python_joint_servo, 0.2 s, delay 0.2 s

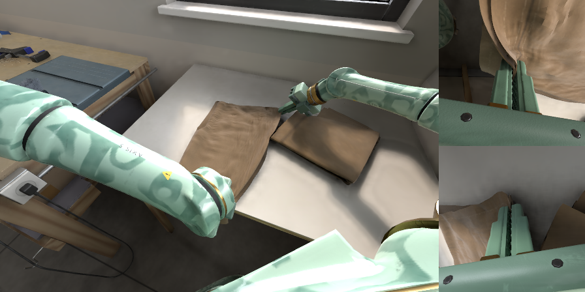R joints 63 74 -69 81 120 -49 48, 559 -462 24, 55 34 -77, -47 -63 -62, 3. L joints 110 -7 -116 120 84 -71 -154, 302 -91 27, 27 -22 -94, 70 -62 35, 3. Torso joints 331. Base. Head -22 50. Camera 139 -29 463, 60 -24 -76, -37 -93 0
right.servo_j([1.093, 1.287, -1.203, 1.413, 2.088, -0.851, 0.831])
right.gripper.move(0.003)
left.servo_j([1.927, -0.131, -2.022, 2.100, 1.467, -1.242, -2.692])
left.gripper.move(0.003)
torso.move(0.331)
base.move(0.000, 0.000, 0.000)
head.move(-0.383, 0.870)

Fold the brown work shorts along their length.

right.servo_j([1.077, 1.286, -1.209, 1.426, 2.074, -0.810, 0.830])
right.gripper.move(0.002)
left.servo_j([1.914, -0.139, -2.024, 2.091, 1.468, -1.242, -2.696])
left.gripper.move(0.000)
torso.move(0.334)
